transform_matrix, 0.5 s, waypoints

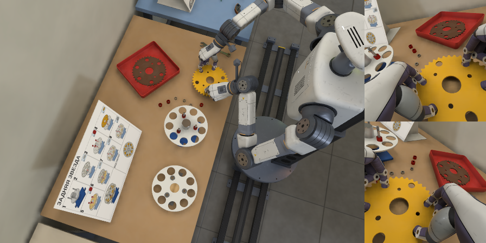R 505 -82 52, -17 30 -94, 87 49 0, 25, tips 15 18 124, 15 73 125, 7 43 65, -10 41 58, -21 40 52. L 449 19 52, 17 -30 -94, -87 -49 0, 25, tips 15 -19 124, 15 -73 125, 6 -43 65, -10 -41 58, -21 -41 53. Base. Camera 450 677 1321, 7 -34 -94, -96 -29 4
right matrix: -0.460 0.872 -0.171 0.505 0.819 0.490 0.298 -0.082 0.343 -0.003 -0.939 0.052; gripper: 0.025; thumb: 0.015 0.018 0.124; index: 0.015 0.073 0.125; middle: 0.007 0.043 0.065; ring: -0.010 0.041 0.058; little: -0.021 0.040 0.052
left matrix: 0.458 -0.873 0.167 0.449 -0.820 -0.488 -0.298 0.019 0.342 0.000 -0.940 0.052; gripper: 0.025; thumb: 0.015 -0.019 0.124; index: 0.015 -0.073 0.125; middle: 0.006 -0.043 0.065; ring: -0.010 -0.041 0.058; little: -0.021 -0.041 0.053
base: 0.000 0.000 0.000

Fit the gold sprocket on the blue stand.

right matrix: -0.459 0.872 -0.170 0.505 0.819 0.490 0.298 -0.082 0.343 -0.003 -0.939 0.070; gripper: 0.010; thumb: 0.016 0.029 0.122; index: 0.016 0.061 0.123; middle: 0.007 0.044 0.063; ring: -0.011 0.042 0.056; little: -0.021 0.041 0.051
left matrix: 0.459 -0.873 0.168 0.448 -0.820 -0.489 -0.298 0.018 0.342 -0.001 -0.940 0.069; gripper: 0.010; thumb: 0.016 -0.030 0.122; index: 0.016 -0.062 0.123; middle: 0.006 -0.044 0.063; ring: -0.010 -0.042 0.056; little: -0.021 -0.042 0.051
